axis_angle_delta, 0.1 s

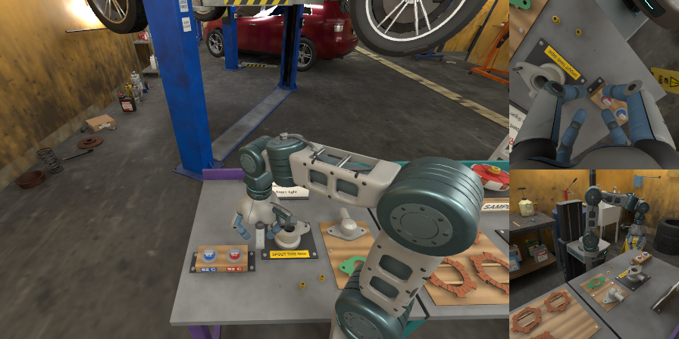R 415 131 1029, -1 0 -100, 2 100 -1, 44, tips 0 -30 158, 32 0 158, 0 32 158, -32 0 158. Base. Camera 27 159 1557, 79 -3 -61, -4 -100 0

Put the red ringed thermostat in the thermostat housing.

position: 1.0 3.9 -2.5; rotation: 0.87 -0.49 0.00 0.5; gripper: 2.7; thumb: 0.0 0.9 -0.3; index: -1.4 0.0 -0.5; middle: 0.0 -1.4 -0.5; ring: 1.4 0.0 -0.5
base: 0.0 0.0 0.0
